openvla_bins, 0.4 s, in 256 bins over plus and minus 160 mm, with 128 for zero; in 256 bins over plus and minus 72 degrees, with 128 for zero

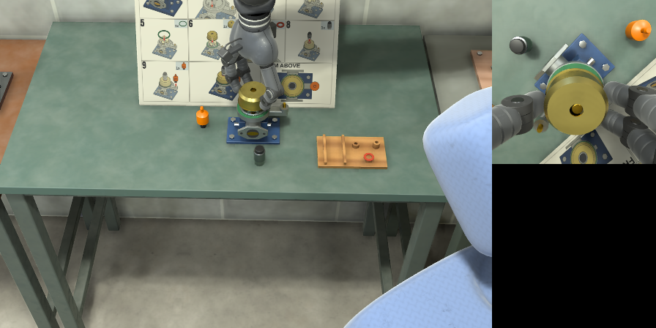R 16 -149 1399, 0 64 77, -62 -60 51, 53, tips 0 -38 176, 15 37 178, -15 38 178. Base. Camera 1070, -1 -66 -75

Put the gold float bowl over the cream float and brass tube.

128 136 138 128 128 128 63 128 128 128 128 128 128 128 128 128 128 128 128
